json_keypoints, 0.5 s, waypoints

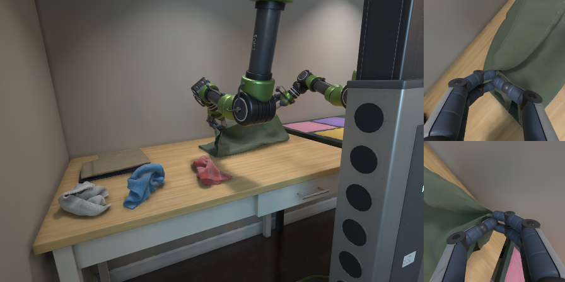R 669 -203 1017, 90 23 -37, 43 -58 69, 0, tips 0 -5 141, 12 5 144, -12 5 143. L 600 161 951, 66 -25 -71, -67 -61 -41, 0, tips 0 5 142, 12 -6 144, -12 -5 144. Base. Camera -447 611 1184, 90 -36 -26, -38 -92 -5
{"right": {"points": [561.0, -231.2, 1061.2, 664.8, -197.5, 1010.4, 673.4, -209.1, 1024.2], "thumb": [0.0, -4.5, 141.0], "index": [11.5, 5.4, 143.8], "middle": [-11.5, 4.6, 143.4]}, "left": {"points": [520.5, 191.7, 1035.4, 593.0, 155.0, 946.5, 606.5, 167.3, 954.7], "thumb": [0.0, 5.5, 141.6], "index": [11.5, -6.2, 144.2], "middle": [-11.5, -5.4, 143.7]}, "base": [0.0, 0.0, 0.000]}

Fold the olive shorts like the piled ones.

{"right": {"points": [556.5, -231.4, 1063.2, 660.3, -197.8, 1012.4, 668.9, -209.4, 1026.2], "thumb": [0.0, 12.0, 131.2], "index": [11.5, -8.4, 136.8], "middle": [-11.5, -8.6, 136.8]}, "left": {"points": [516.0, 191.6, 1037.3, 588.5, 154.7, 948.5, 602.0, 167.0, 956.7], "thumb": [0.0, -11.9, 131.8], "index": [11.5, 8.3, 137.2], "middle": [-11.5, 7.8, 136.8]}, "base": [1.7, 0.0, 0.000]}
